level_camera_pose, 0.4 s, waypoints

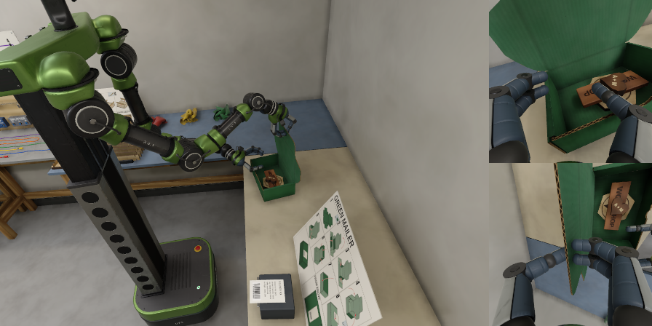R 123 721 1068, 32 95 8, -92 33 -23, 2, tips 0 -9 130, 12 10 131, -12 9 131. L 1 898 1106, 98 21 0, -7 32 -95, 64, tips 0 40 140, 12 -40 141, -12 -40 141. Base. Camera 992, -6 63 77, 100 10 0
R531680517532595508408533477002t500500500i500500500m500500500 L500724526598521500493532405064t500500500i500500500m500500500 B500500500

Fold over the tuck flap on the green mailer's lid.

R531680517531595508408532477000t500515487i500488492m500489493 L500726526598520500493534406066t500502500i500501500
